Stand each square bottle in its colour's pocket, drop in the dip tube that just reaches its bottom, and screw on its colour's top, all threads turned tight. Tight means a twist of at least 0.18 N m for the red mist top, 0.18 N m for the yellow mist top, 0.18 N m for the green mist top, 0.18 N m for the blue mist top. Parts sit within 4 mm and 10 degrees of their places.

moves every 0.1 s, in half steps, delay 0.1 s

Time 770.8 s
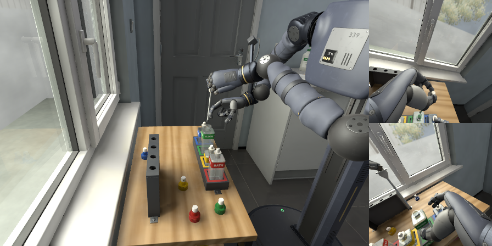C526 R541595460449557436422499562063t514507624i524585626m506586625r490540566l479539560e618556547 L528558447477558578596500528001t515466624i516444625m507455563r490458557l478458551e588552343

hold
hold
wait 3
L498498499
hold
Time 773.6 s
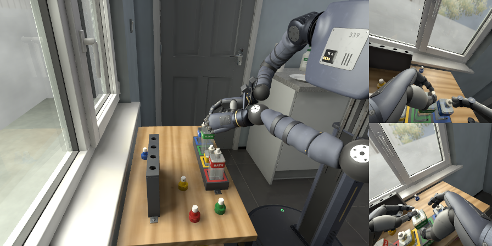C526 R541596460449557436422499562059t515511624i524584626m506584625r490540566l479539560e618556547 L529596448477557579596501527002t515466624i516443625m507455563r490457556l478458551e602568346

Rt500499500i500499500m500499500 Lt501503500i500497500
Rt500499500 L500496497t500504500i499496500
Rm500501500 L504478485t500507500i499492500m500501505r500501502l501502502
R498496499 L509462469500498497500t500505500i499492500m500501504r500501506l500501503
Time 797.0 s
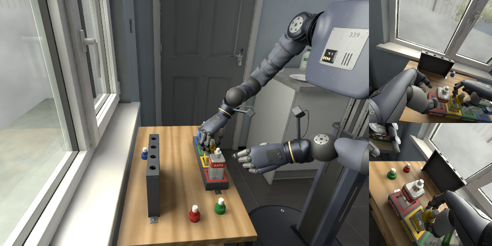C526 R531615428500600499410499457025t509526624i524565625m506567625r490543556l478542551e591577509 L548595390464557574590500544016t515475624i515431625m506457574r490460566l478461560e639553306

R498500503503552500500
R498500503503544500500t516528491i497487496m500487495
R499500502502524501500
Rt519528490
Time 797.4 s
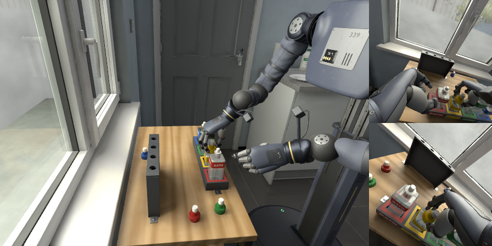C526 R531615428500600499401500488025t506526623i525564625m507568625r490543556l478542551e595581501 L548595389464557574590500544016t515475624i515431625m506457574r490460566l478461560e639553306

hold
Rt520529490
R500500500501504498500t512516497i498492498m499492498
R500500500501506498500t501502500i500499500m500499500
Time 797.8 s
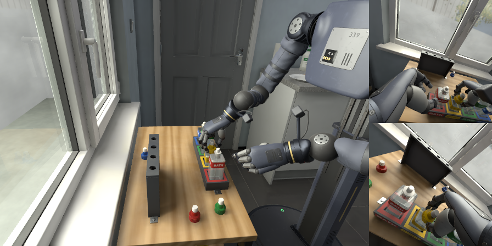C526 R531615428499600500401499489025t507526623i525565625m507568625r490543556l478542551e595581500 L548595390464557574590500544016t515475624i515431625m506457574r490460566l478461560e639553306

R500502500500508500500t499499500i500501500m500501500
Rt500498500i500503500m500503500
R501500498500500500500t501497500i500504500m500504500
R500500500500496500500t503493500i500507500m500507500r500499502l500499501
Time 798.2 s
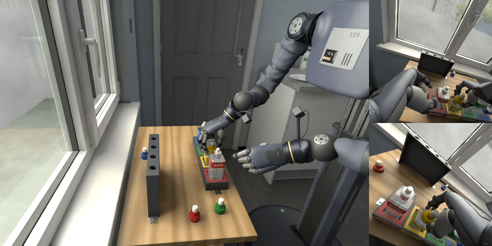C526 R531615428500600500400500493030t505524623i525568625m507570625r490543556l478542551e595582499 L548595390464557574590500544016t515475624i515431625m506457574r490460566l478461560e639553306

R500500500500482500500t506493500i499508500r500498504l500498504
R500498500500454500500t507496501r500499503l500499503
R500498500500448500500m499501500r500499506l501499505
R502498501500470500500t503500500
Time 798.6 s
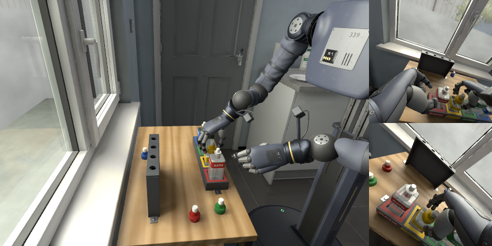C526 R531614428499600500404499470044t512517624i524576625m507576625r490541560l478540554e592578507 L548595389464557574590500544016t515475624i515431625m506457574r490460566l478461560e639553306

R500500500t502500500r500500503l501499504
Rr500500502l500500502
Rr500500502l500500502
Rt501505500i499495500m500496500r500499502
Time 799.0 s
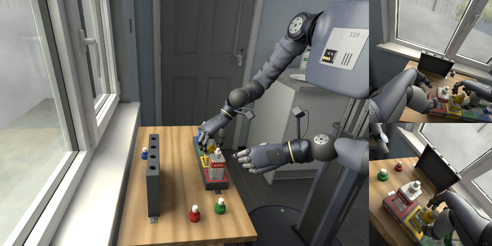C526 R531615428499600500407500463044t514517624i524576625m506576625r490541564l479539559e591578508 L548595389464557574590500544016t515475624i515431625m506457574r490460566l478461560e639553306

hold
Rt500505500i500495500m500496500
Rt500504500i500495500m500496500
Rt500504500i500495500m500496500
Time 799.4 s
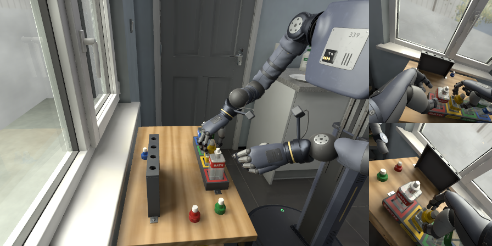C526 R531615428500600500407500463034t515522624i524571625m506572625r490540566l478539560e591578508 L548595390464557574590500544016t515475624i515431625m506457574r490460566l478461560e639553306

Rt500499500i500495500m500496500
Rt500498500i500499500m500496500
Ri500501500m500495500
Rt500501500i500499500m500501500
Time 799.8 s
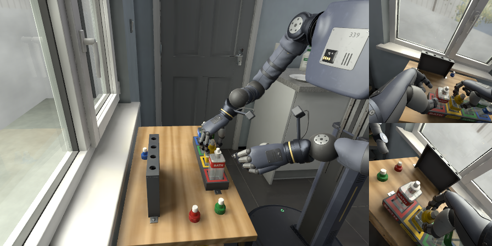C526 R531615428500600500407500463032t515520624i524567626m506567625r490540566l479539560e591578508 L548595390464557574590500544016t515475624i515431625m506457574r490460566l478461560e639553306

Rt501512498i499494499m500497499r500500499l500500499
Rt502519496i499491498m500494498r500500497l501500497
Rt501515497
Rt501516496i499491497m500492497r500500497l501501497
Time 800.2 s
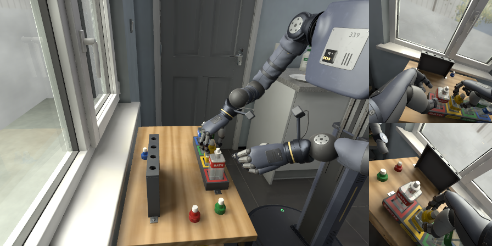C526 R531615428500600500407500463028t515523624i524566626m506567625r490540564l479539558e591578508 L548595390464557574590500544016t515475624i515431625m506457574r490460566l478461560e639553306

R500500500500504500500t502519495i498490497m500491496r500500497
R500500500500510500500r500500497l500500498
R500500500500522500500t502520495i498490497r500500497l500500498
R500500500500532500500t503523493i499488496m499490496r500500497l500500498
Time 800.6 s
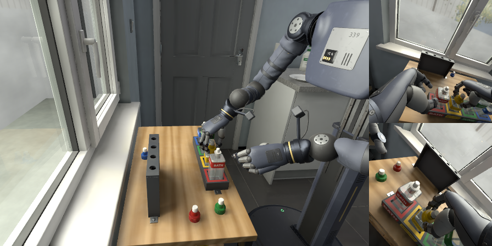C526 R531615428500600500405500468028t514523624i524565625m507567625r490540560l479540555e593579505 L548595390464557574590500544016t515475624i515431625m506457574r490460566l478461560e639553306

R499500502500534500500t504526492i498487496m499488495l500501498
R500500503500528500500t506527492i498487496m499486495r500501498l500501498
Rl500501498
Rt510527491
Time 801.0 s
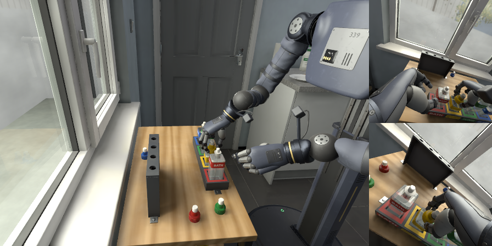C526 R531615428500600500401500489026t510524624i524564625m506567625r490540558l478541552e595582500 L548595389464557574590500544016t515475624i515431625m506457574r490460566l478461560e639553306

R500500503500502500500m499486494r499501499l500501499
hold
hold
R499500502501502498500t506515497i499493498m499492497 L491490475
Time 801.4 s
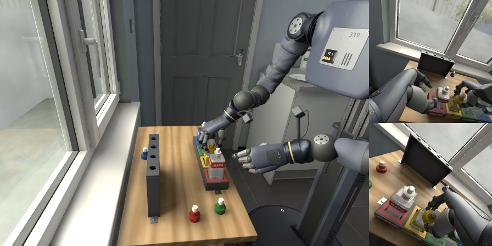C526 R531615428499600499401499490026t510525624i524564625m506567625r490541556l478542551e596582500 L548595389464557574590500544016t515475624i515431625m506457574r490460566l478461560e639553306

R499500504501504498500t501501500i500499500m500499500 L482480448
Rt500499500i500501500m500501500 L474470426
Rt500498500i500503500m500503500 L470466415
R500500500t500497500i500504500m500504500 L469464413e503434467
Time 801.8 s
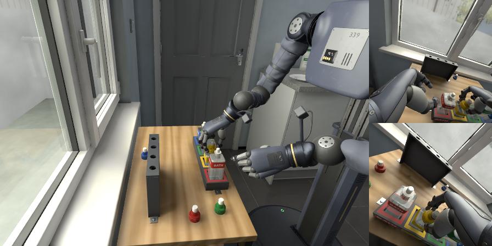C526 R531615428500600500400500491030t510522624i525565625m507569625r490541556l478542551e596582499 L543590377464557574590500544016t515475624i515431625m506457574r490460566l478461560e641543299

Rt502494500i500509500m500507500r500500502l500499501 L471466417e502436471
Rt503493500i499511500m500507500r500500504l501497503 L476472430e500450480
R500496500t504496500m500505500r500499503l500499503 L482478448e500464487
R500472500500498500500r500499506l501499505e488494503 L489488471e499480494
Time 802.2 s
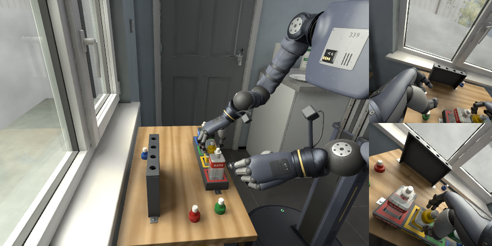C526 R531615428500600500400500492046t512516624i524576625m507577625r490541559l478540553e595582499 L537584360464557574590500544016t515475624i515431625m506457574r490460566l478461560e641531295

R500444500500496500500e478490503 Le498494499
R502422494500492500500r500500504l500500503e469490494
R501414483500486500500t501500500r500500502l500500502e462488483
R503430454500474500500r500500502e458486470
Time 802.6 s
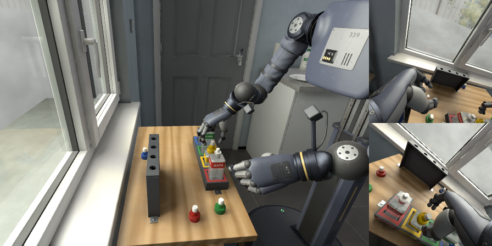C526 R531601427500600500401500487048t514515624i524578625m507578625r490540565l478540558e589580498 L537583358464557574590500544016t515475624i515431625m506457574r490460566l478461560e641530294

R504454427500462500500
R506478411500458500500l501500501
R505492402500458500500
R506498401500458500500
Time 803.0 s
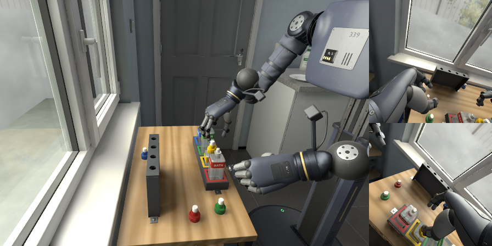C526 R532593410500600500408500460048t515515624i524578625m507578625r490540566l479539559e580577487 L537583358464557574590500544016t515475624i515431625m506457574r490460566l478461560e641530294

R506502401500456500500
R507510404498456499500
R505524410497458500500
R504550427497460500500
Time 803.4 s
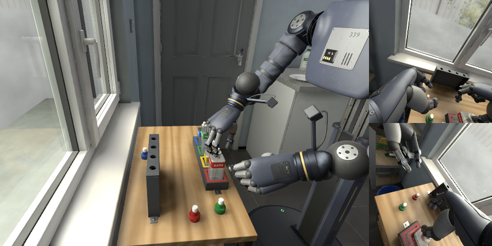C526 R533594389500600501427501432048t515515624i524578625m507578625r490540566l479539559e574573476 L537583358464557574590500544016t515475624i515431625m506457574r490460566l478461560e641530294

R502576446499462502500
R501588460500466500500
R502588468498472499500
R501574476497478500500
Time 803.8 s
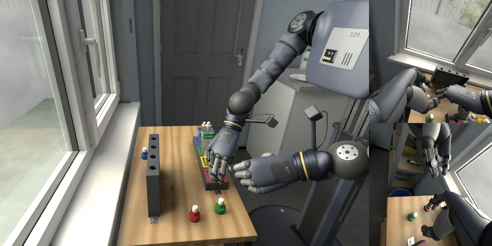C526 R533610377500600501448501414048t515515624i524578625m507578625r490540566l479539559e574572471 L537583358464557574590500544016t515475624i515431625m506457574r490460566l478461560e641530294

R501556483497484500500
R501530493499490502500
hold
hold
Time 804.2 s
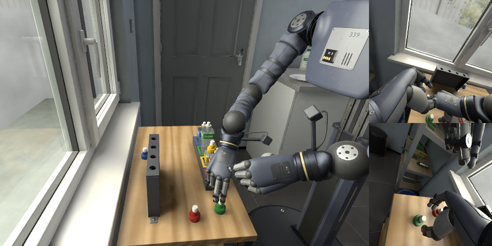C526 R533620374499600500458500409048t515515624i524578625m507578625r490540566l479539559e574572469 L537583358464557574590500544016t515475624i515431625m506457574r490460566l478461560e641530294

hold
R500500500
hold
hold
L500502503
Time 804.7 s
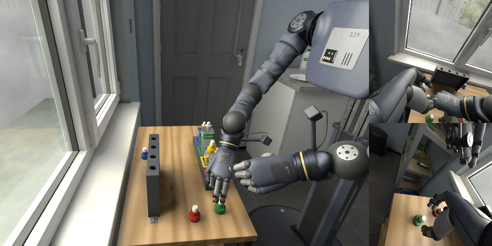C526 R533620374499600500458500409048t515515624i524578625m507578625r490540566l479539559e574572469 L537583358464557574590500544016t515475624i515431625m506457574r490460566l478461560e641530294

hold
hold
hold
R500518500t500499500i500501500m500501500
R500538500
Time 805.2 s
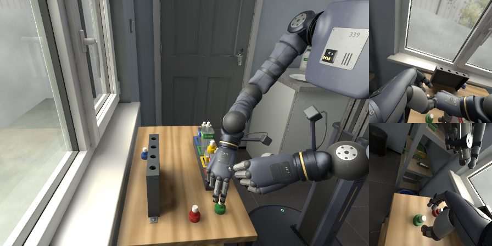C526 R533620374499600500458500409048t515515624i524578625m507578625r490540566l479539559e575572469 L537583358464557574590500544016t515475624i515431625m506457574r490460566l478461560e641531295

R500552500
R500556500
R501550498
R501536498
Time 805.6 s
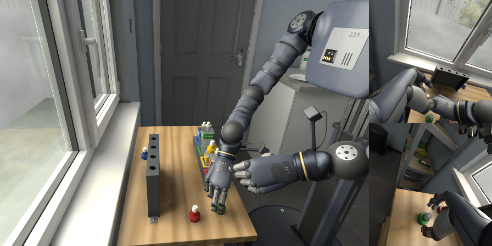C526 R533632374499600500458500409049t515515624i524579625m507579625r490540566l479539559e577574467 L537583358464557574590500544016t515475624i515431625m506457574r490460566l478461560e641531295

R500518500
R500506503
hold
hold
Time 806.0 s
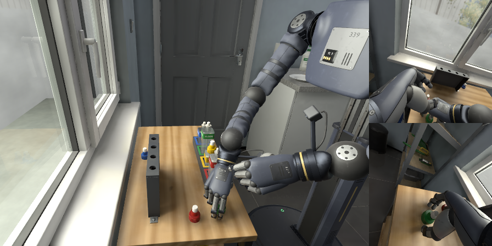C526 R533636374499600500458500409049t515515624i524579625m507579625r490540566l479539559e577574467 L537583358464557574590500544016t515475624i515431625m506457574r490460566l478461560e641531295

Rt500504500i500496500m500496500
Rt500505500i500495500m500495500
Rt500505500i500495500m500495500
Rt500504500i500495500m500495500
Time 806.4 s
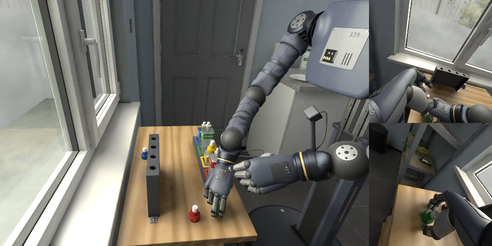C526 R533636374499600500458500409040t515519624i524574625m507574625r490540566l479539559e577574467 L537583358464557574590500544016t515475624i515431625m506457574r490460566l478461560e641531295

Rt500503500i500496500m500495500
Rt500503500i500496500m500495500
Rt500503500i500496500m500495500
Rt500503500i500496500m500495500
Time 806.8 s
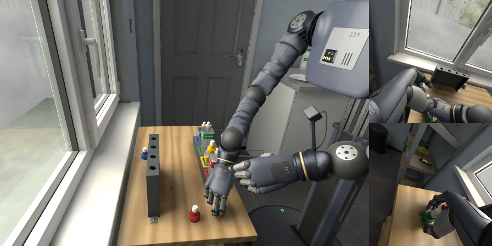C526 R533635374499600500458500409032t515522624i524569625m507568625r490540566l479539559e577574467 L537583358464557574590500544016t515475624i515431625m506457574r490460566l478461560e641531295

Rt500499500i500496500m499500500
Ri500496500
R500500500i500496500m500501499
Rt500502500i499500500m500499500
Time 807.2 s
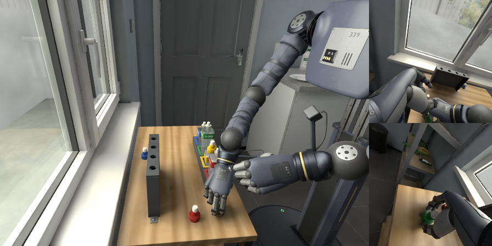C526 R533635374499600500458500409031t515520624i524565625m506568625r490540566l479539559e577574467 L537583358464557574590500544016t515475624i515431625m506457574r490460566l478461560e641531295

Rt501509499i499499499m500496499r500500498l500500499
Rt501511498i499497499m500495499r500500497l500500497
R500496500t501510498i500495499m500495498r500500497
R500470500500498500500t501511498i500494499m500494498r500500497l501500497
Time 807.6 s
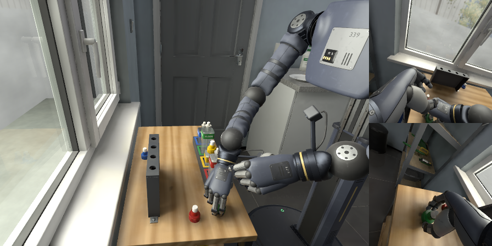C526 R533635374499600500458500409028t515523624i524566625m506567625r490540564l479539557e577574467 L537583358464557574590500544016t515475624i515431625m506457574r490460566l478461560e641531295

R499442504500494500500t500512497i499493498m500493497r500500497
R499420517501480498500m500493498r500500497l501501498e463482534
R499408530501468498500t501515497i499492498m500492498r500500497l500500498e450472545
R497404536498458499500t501517497i499492498m500491498l500500498
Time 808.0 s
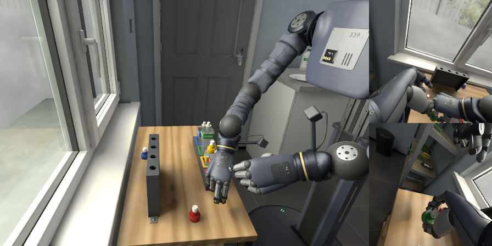C526 R533619377499600500470500404028t515523624i524565625m506566625r490540560l479540554e570570474 L537583358464557574590500544016t515475624i515431625m506457574r490460566l478461560e641531294

R498404539498452499500t502519496i499491498m500490497r500501497l500500498
R497406546501448498500t502520495i498490497l500501498
R497414556501444498500m499490496
R495432572501440498500r500501499l500501499
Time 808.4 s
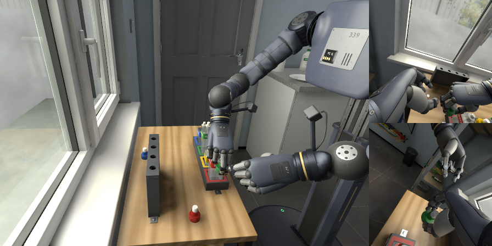C526 R533599387499600500509500400027t515523624i524564625m506566626r490541557l478541552e560561483 L537583358464557574590500544016t515475624i515431625m506457574r490460566l478461560e641531294

R494450586501436498500
R493468596501436498500
R494480602500436497500r499501499
R493484603500436497500
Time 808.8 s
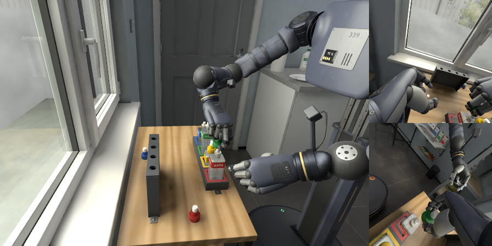C526 R532591408499600500554500416027t515523624i523564625m505566625r490542557l478541551e555554493 L537583358464557574590500544016t515475624i515431625m506457574r490460566l478461560e641531294

R493486603501436498500
R493486603501434498500
R493486603501434498500
R493486603501436498500e484452540
